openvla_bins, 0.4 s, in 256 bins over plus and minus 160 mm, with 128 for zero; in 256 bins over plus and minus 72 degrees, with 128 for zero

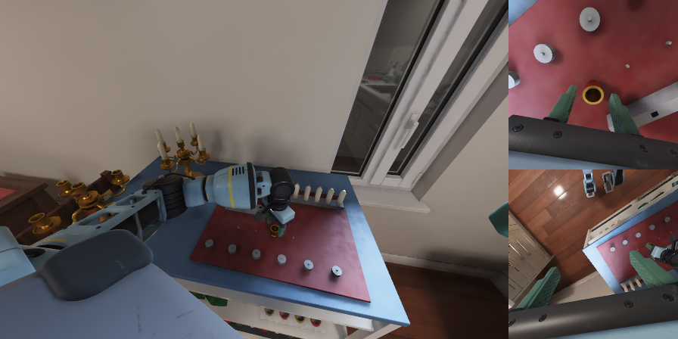R 249 55 104, 0 80 60, -86 -30 40, 110. L 75 205 609, 0 80 60, -54 -50 67, 51. Base. Head 30 36. Camera 586, 0 -81 -59

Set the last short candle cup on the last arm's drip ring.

128 128 128 128 128 128 255 128 139 136 128 128 128 119 128 128 128 128 128
